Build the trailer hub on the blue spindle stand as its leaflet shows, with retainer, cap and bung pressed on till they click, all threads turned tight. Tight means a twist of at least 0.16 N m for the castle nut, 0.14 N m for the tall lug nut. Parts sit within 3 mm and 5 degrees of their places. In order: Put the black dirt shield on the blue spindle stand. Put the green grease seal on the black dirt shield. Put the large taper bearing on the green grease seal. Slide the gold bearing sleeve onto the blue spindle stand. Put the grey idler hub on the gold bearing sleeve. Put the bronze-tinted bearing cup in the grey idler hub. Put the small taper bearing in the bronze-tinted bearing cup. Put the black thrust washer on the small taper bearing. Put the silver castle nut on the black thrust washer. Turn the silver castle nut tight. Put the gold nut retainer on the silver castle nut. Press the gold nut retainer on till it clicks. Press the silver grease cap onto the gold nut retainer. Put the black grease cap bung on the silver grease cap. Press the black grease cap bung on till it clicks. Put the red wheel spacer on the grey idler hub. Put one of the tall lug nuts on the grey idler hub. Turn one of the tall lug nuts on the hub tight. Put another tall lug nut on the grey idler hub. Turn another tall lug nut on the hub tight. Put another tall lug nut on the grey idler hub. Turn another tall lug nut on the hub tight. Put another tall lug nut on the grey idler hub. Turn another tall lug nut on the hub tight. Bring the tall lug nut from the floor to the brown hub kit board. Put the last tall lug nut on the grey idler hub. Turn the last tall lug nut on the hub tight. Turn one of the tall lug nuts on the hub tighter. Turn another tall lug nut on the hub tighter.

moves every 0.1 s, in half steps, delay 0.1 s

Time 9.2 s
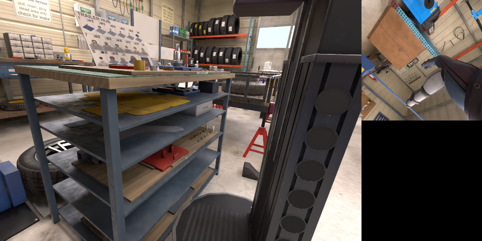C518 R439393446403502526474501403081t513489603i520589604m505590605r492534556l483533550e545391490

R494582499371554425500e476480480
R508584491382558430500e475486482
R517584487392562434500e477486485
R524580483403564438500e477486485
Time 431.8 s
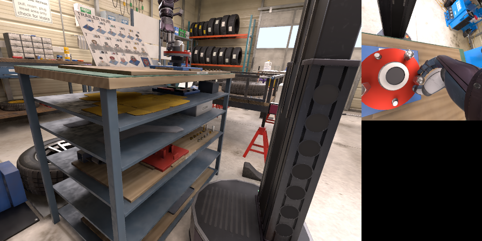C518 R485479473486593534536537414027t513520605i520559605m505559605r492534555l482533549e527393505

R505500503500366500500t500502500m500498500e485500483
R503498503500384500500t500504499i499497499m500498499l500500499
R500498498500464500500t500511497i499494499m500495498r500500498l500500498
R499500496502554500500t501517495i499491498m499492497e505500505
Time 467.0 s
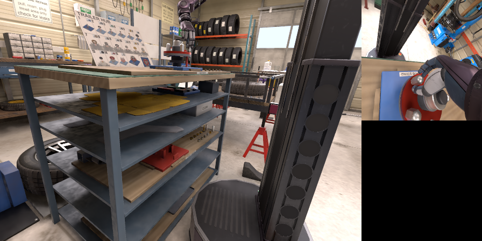C518 R510478483495599510541511410032t513517604i520562605m505561605r492534552l482533549e543388519

R507506495529404525500e480500488
R508506500525404528500t500505500i500496500m500496500r500500502
R508502502516404522500
R504500501506404511500i500496500m500495500e497502497
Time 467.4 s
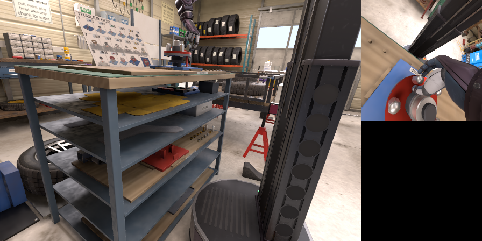C518 R510479483472595517579533448029t513518604i520560605m505560605r492534554l482533550e541388517

R502500502502406502500t499504500i500496500m500496500
R500500502500420498500t499500500i500501500m501500500
R500500498502484498500t500505499i500499500m500498499
R499498494502556500500t501511497i499495499m500495498r500500498l500500498
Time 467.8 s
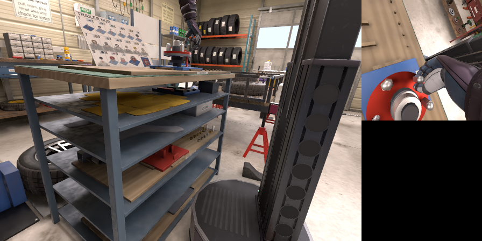C518 R510479483462593499593538502020t512523604i520556605m505555605r492534555l482533550e540388517

R500500492500606502500t502517495i499491498m499492497
R500500492500620500500t501513496i499493498m500495498r500500497
R499500494500622500500t503514495i499493498l500500498
R499498494500622500500t503510497i499495499m500497499
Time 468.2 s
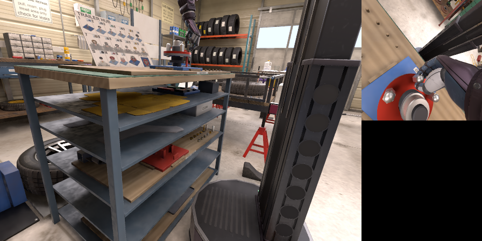C518 R509479483466593517582538458014t511526604i520555605m505552604r492534553l482533548e542390518

R499498494500620502500t501503499i500499500m500499500r500500501l501500500e529502517
R499498494500606502500t500499500i500502500m500501500l500500501
R503498495500534500500t501497500i500504500m500504500
R507498497500452500500t502496500i500506500m500506500
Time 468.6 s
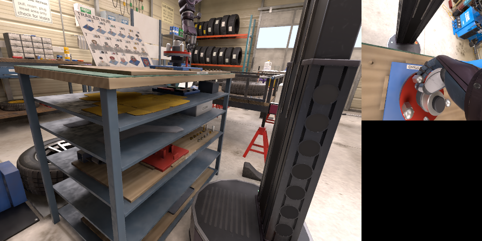C518 R509479483488592536530538412016t510525604i520555605m505552604r492534553l482533547e547391520

R506500499500396500500i500503500
R506500501500382500500t502500501i500496501m500498502r500500503l500500502e476490489
R503500503500380500500t501500501i500496501m500498502
R503498505500380500500i500495500m500497501
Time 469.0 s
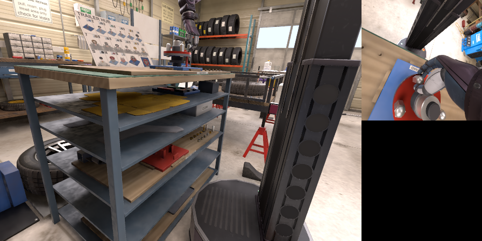C518 R510479483473593526566538435024t512521604i520559605m505557604r492534554l482533548e544391519

R503498505500380498500t501506499i500498499m500499499r499500500e480488489
R502498502502394498500t501513497i499495498m500496498r500500498l500500499
R500500498502466500500t502518495i499493498m500494497l501500498
R501500494500550500500t502516495i499492498m500494498r500500497
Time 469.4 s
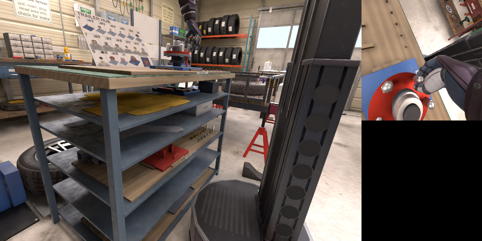C518 R510479483463593498593537504016t513525604i520555605m505553604r492534555l482533549e540389517

R500500492500604500500t501515495i499491498m500493498l501500498e516508510
R500500492500620500500i499491497r500500498l500500498e518508510
R498500491500622500500t502514496i499493498m500495498r500500498l500500498e524506513
R497500493500622502500t502509498i499496499m500497499e528508514
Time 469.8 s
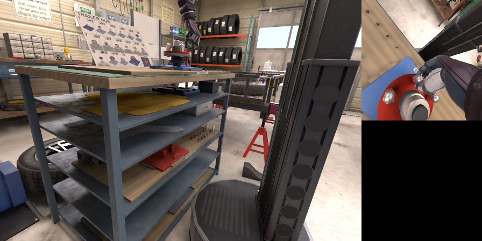C518 R510479483467593518582537457014t512526604i520554605m505552604r492533552l482533547e542390518

R497498493500622502500t501503499i499499500m500499500r500500501l500500501
R497498493500606502500t500499500i500501500m500501500
R501500496500534500500t501498500i500504500m500504500
R505500497500450500500t501496500i500506500m500506500
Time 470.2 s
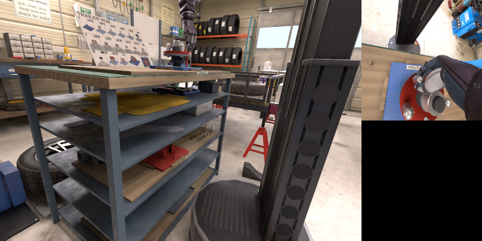C518 R509479483490593536525538411018t510523604i520554605m505553604r492533552l482533547e548392521

R506500499500394500500t502494499i500506500m500507500r500500501l500500501e476492489
R506498501500380500500t502501500i500497500m500498501r500500503l500499503
R503498503500380500500t501508499i500497500m500497500
R503498503500382500500t501515498i499494499m500494499r500501499l501500500e478488489
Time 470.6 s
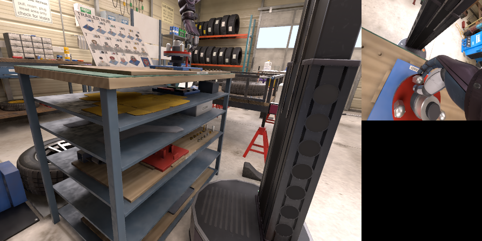C518 R510479483473593526567538436027t512519604i520559605m505558605r492533554l482533548e544391519

R503500505502380500500t500501500i499500500m500499500r500500501l500500501
R503498503502386500500t500505498i500496499m500498499r500500499l500500499
R502498500502422500500t501511496i500493498m500494498r500500498l500500498
Rt501515495i499492498m500493497
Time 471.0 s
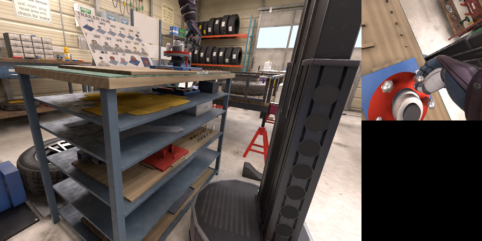C518 R510479483462593500593538500018t513524604i519556605m505554605r492533555l482532550e540389517

R500500500500492500500t500511497i499494498m500495498r500500498l501501498
R500500500500500500500t500508498i499495499m500496499r500500498l501501498
Rt500509498i499494499r500500498
Rt500511497m500495499r500500498l500500498
